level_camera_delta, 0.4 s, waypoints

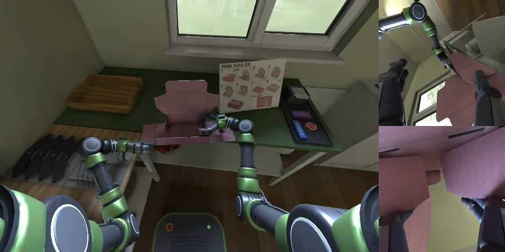R 61 609 486, -98 18 -3, 1 -9 -100, 77, tips 0 -48 145, 12 46 147, -12 46 147. L -192 590 335, 100 9 1, -7 77 64, 126, tips 0 75 146, 12 -74 147, -12 -74 147. Base. Head 0 52. Camera 687, 0 79 62, 100 0 0

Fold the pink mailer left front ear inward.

R500510501499500502501t500499500i500500500m500500500 L540490570494514493500t500499500 B500500500 E501501
